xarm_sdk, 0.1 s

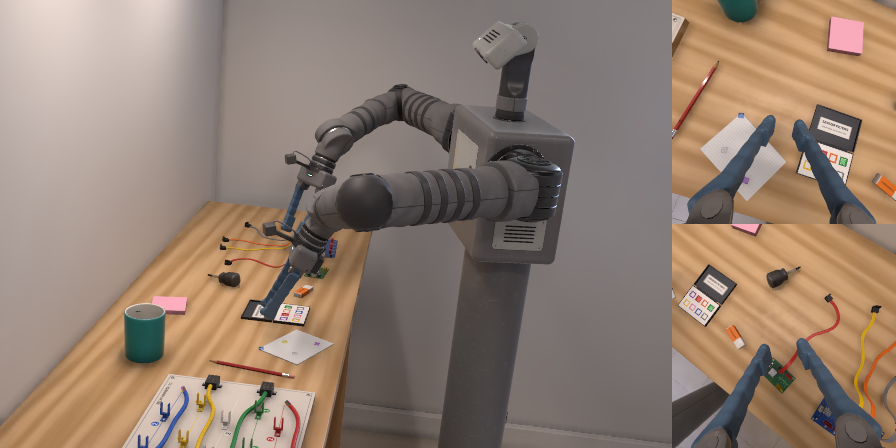R 441 -283 119, 35 23 -91, 54 -84 0, 40. L 507 78 62, 45 -1 -89, -2 -100 0, 28. Camera 588 1761 798, -12 -95 -31, -99 10 8
right.set_servo_cartesian([440.7, -282.7, 119.1, 179.9, -25.0, 33.1])
right.set_gripper_position(277)
left.set_servo_cartesian([507.3, 77.6, 61.7, 179.9, -26.5, -1.3])
left.set_gripper_position(193)

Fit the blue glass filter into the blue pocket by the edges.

right.set_servo_cartesian([440.7, -282.7, 119.1, 179.8, -24.9, 33.1])
left.set_servo_cartesian([523.8, 134.6, 54.6, 179.8, -27.0, 2.7])
